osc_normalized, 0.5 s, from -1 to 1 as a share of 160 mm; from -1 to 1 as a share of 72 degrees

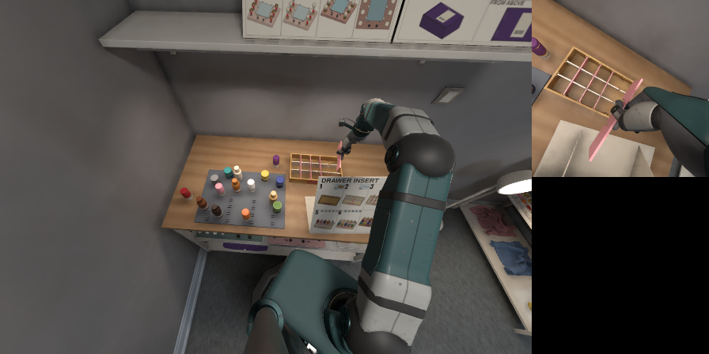R 594 214 218, -61 -16 -78, 75 19 -63, 0, tips 40 72 99, 20 44 118, 5 40 64. Base. Head 35 58. Camera -4 213 850, 43 30 -85, 58 -82 0

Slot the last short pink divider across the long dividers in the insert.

[0.309, 0.029, -0.623, 0.004, 0.001, 0.108, 1.00, 0.000, 0.000, 0.000, 0.000, 0.000, 0.000, 0.000, 0.000, 0.000, 0.000, 0.000, 0.000, 0.000, 0.000]
